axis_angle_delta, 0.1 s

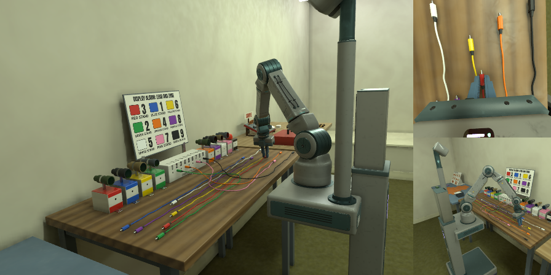R 412 -367 17, 2 -26 -97, -100 -4 -1, 10. Base. Camera -228 1177 440, 55 -81 -18, -83 -55 -5

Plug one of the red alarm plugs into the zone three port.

position: -0.1 0.1 0.3; rotation: 0.26 0.96 -0.04 0.3; gripper: 0.0
base: 0.0 0.0 0.0
